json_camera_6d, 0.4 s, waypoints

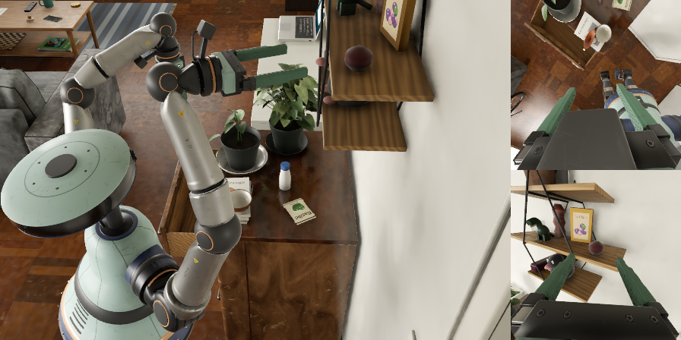R 63 -198 889, 94 -22 27, 35 62 -71, 80. L -232 -203 1418, 3 75 67, 66 49 -58, 80. Camera 2139, -3 -75 -67
{"right": {"position": [0.063, -0.198, 0.889], "rotation": [0.012, -0.756, -0.654, 0.351, 0.616, -0.705], "gripper": 0.080}, "left": {"position": [-0.232, -0.203, 1.418], "rotation": [0.755, -0.452, 0.475, 0.656, 0.489, -0.575], "gripper": 0.080}}

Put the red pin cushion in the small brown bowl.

{"right": {"position": [0.190, -0.211, 0.933], "rotation": [0.018, -0.753, -0.657, 0.351, 0.620, -0.701], "gripper": 0.080}, "left": {"position": [-0.232, -0.203, 1.418], "rotation": [0.755, -0.452, 0.476, 0.656, 0.489, -0.575], "gripper": 0.080}}
